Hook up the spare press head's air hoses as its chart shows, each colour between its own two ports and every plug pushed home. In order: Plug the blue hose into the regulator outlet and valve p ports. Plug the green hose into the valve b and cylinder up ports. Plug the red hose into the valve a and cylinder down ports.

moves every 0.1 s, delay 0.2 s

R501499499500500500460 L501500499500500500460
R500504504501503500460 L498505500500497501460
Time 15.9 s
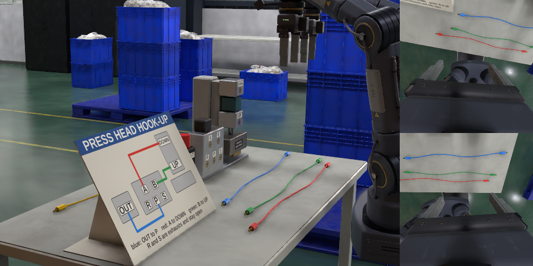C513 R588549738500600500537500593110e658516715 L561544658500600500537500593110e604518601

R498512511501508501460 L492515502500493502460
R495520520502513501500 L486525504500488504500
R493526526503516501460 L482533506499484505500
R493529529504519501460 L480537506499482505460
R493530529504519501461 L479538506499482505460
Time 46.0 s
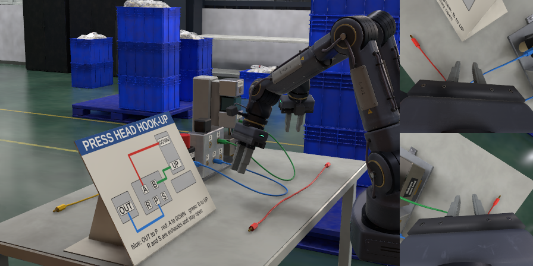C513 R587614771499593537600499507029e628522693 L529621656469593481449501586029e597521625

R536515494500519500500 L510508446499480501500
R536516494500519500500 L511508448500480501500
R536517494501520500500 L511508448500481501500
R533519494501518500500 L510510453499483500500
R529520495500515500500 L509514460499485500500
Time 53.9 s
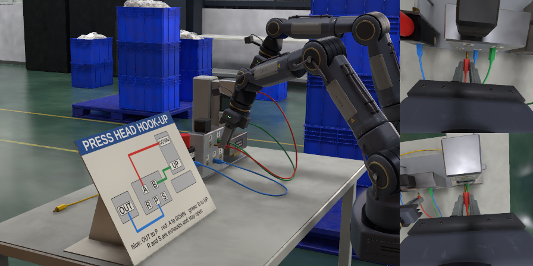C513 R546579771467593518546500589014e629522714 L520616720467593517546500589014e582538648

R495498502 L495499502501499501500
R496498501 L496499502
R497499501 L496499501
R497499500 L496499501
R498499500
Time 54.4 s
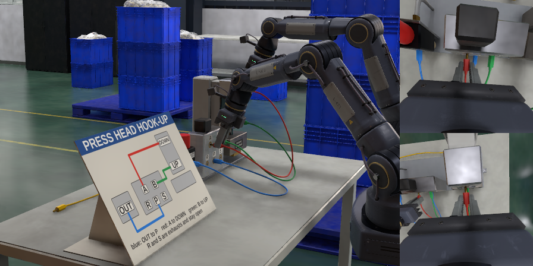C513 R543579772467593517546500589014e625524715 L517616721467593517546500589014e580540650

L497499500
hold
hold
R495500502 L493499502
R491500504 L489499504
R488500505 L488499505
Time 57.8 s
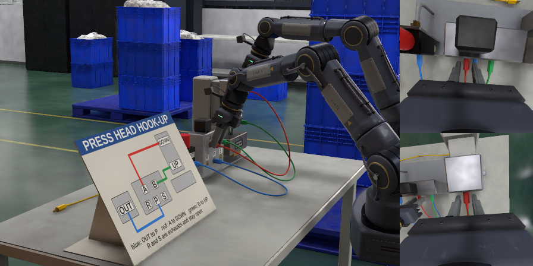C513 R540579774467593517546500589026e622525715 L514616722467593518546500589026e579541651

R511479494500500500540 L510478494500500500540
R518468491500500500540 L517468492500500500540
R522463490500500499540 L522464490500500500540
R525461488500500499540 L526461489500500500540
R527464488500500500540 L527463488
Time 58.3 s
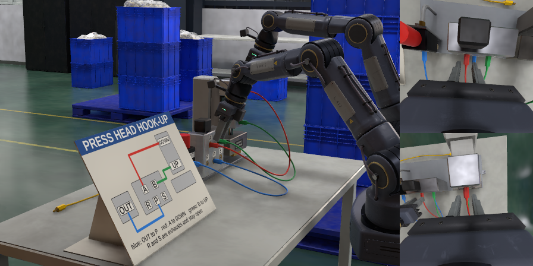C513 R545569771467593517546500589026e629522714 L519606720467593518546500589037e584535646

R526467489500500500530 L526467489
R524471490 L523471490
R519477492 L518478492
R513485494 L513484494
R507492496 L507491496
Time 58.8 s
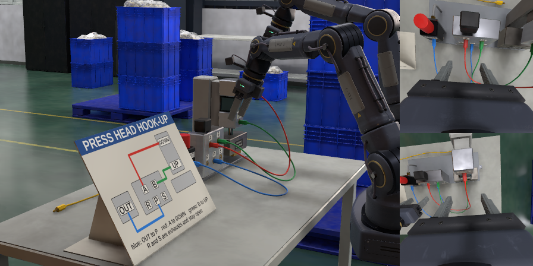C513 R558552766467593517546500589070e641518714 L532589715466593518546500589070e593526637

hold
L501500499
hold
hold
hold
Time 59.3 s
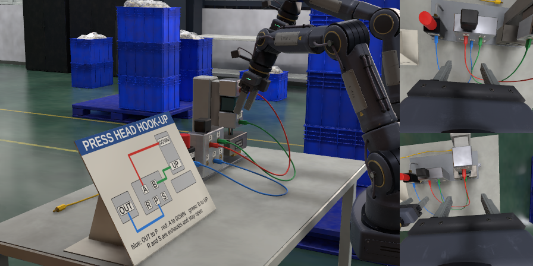C513 R560549765467593517546500589070e643518714 L534586714467593517546500589070e594526636

hold
hold
hold
hold
hold
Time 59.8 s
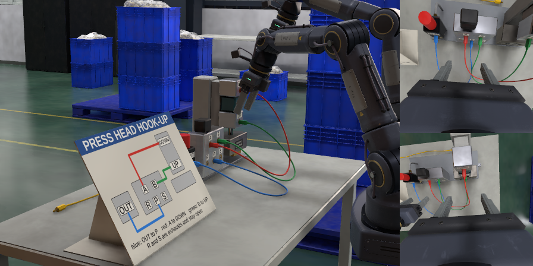C513 R561549765467593517546500589070e643518714 L534586714467593518546500589070e594526636

hold
hold
hold
hold
hold
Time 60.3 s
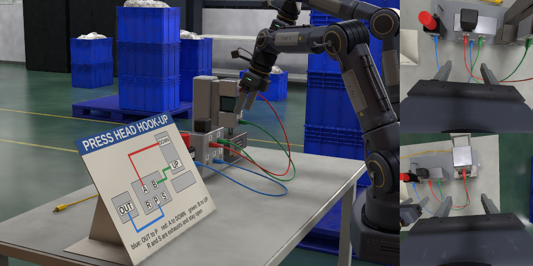C513 R561549765467593517546500589070e643518714 L534586714467593518546500589070e594526636

done
